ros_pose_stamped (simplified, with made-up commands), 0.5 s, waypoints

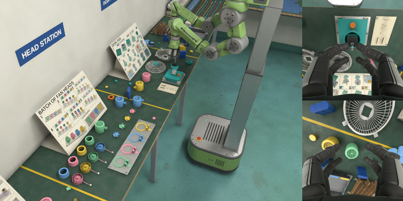R 578 -280 146, 0 0 -100, 93 36 0, 53, tips 18 -35 147, 18 35 147, -18 34 147, -18 -35 147. L 441 99 176, 0 0 -100, -1 100 0, 14, tips 19 15 145, 18 -15 145, -18 -16 145, -18 16 146. Base. Camera -54 1752 1197, 28 -71 -64, -92 -39 3
right_pose: {position: {x: 0.5776, y: -0.2796, z: 0.1455}, orientation: {x: -0.567, y: -0.824, z: -0.001, w: 0.001}}
right_gripper: {position: 0.0535}
right_thumb: {thumb_x: 0.0182, thumb_y: -0.0345, thumb_z: 0.1468}
right_index: {index_x: 0.0184, index_y: 0.0349, index_z: 0.1468}
right_middle: {middle_x: -0.0184, middle_y: 0.0345, middle_z: 0.1465}
right_ring: {ring_x: -0.0184, ring_y: -0.0346, ring_z: 0.1469}
left_pose: {position: {x: 0.4414, y: 0.0994, z: 0.1758}, orientation: {x: -0.006, y: 1.000, z: 0.000, w: 0.001}}
left_gripper: {position: 0.0139}
left_thumb: {thumb_x: 0.0188, thumb_y: 0.0149, thumb_z: 0.1449}
left_index: {index_x: 0.0184, index_y: -0.0149, index_z: 0.1449}
left_middle: {middle_x: -0.0184, middle_y: -0.0157, middle_z: 0.1453}
left_ring: {ring_x: -0.0184, ring_y: 0.0158, ring_z: 0.1456}
base: {forward: 0.0000, left: 0.0000, turn_left: 0.000}

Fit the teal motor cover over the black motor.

right_pose: {position: {x: 0.4805, y: -0.2155, z: 0.1203}, orientation: {x: -0.486, y: -0.874, z: 0.000, w: 0.003}}
right_gripper: {position: 0.0533}
right_thumb: {thumb_x: 0.0182, thumb_y: -0.0348, thumb_z: 0.1468}
right_index: {index_x: 0.0184, index_y: 0.0345, index_z: 0.1471}
right_middle: {middle_x: -0.0184, middle_y: 0.0348, middle_z: 0.1466}
right_ring: {ring_x: -0.0184, ring_y: -0.0350, ring_z: 0.1469}
left_pose: {position: {x: 0.4942, y: 0.1555, z: 0.2245}, orientation: {x: 0.035, y: 0.999, z: 0.000, w: 0.000}}
left_gripper: {position: 0.0388}
left_thumb: {thumb_x: 0.0188, thumb_y: 0.0275, thumb_z: 0.1459}
left_index: {index_x: 0.0184, index_y: -0.0273, index_z: 0.1459}
left_middle: {middle_x: -0.0184, middle_y: -0.0282, middle_z: 0.1461}
left_ring: {ring_x: -0.0184, ring_y: 0.0280, ring_z: 0.1464}
base: {forward: -0.0001, left: 0.0000, turn_left: 0.000}
